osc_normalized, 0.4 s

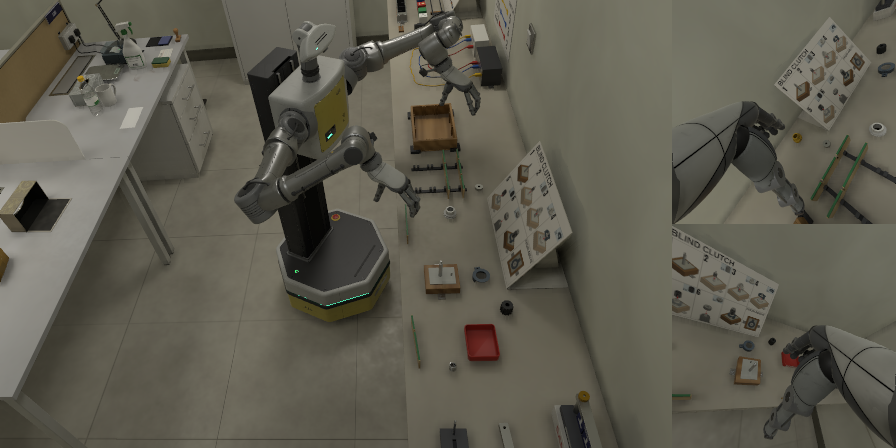R 560 -384 340, 0 0 -100, 100 0 0, 104, tips 9 -10 133, 25 112 135, 7 113 135, -11 113 131. L 544 167 309, 0 0 -100, -100 0 0, 104, tips 9 10 133, 25 -112 135, 6 -113 135, -11 -113 131. Base. Camera 1058 -1392 1445, -40 56 -72, 87 48 -11

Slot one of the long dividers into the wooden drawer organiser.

[0.002, 0.028, 0.009, -0.005, 0.001, 0.000, -1.00, 0.000, 0.000, 0.000, 0.000, 0.000, 0.000, 0.000, 0.000, 0.000, 0.000, 0.000, 0.000, 0.004, 0.024, -0.003, -0.005, 0.001, 0.000, -1.00, 0.000, 0.000, 0.000, 0.000, 0.000, 0.000, 0.000, 0.000, 0.000, 0.000, 0.000, 0.000, -0.059, -0.294, 0.101]
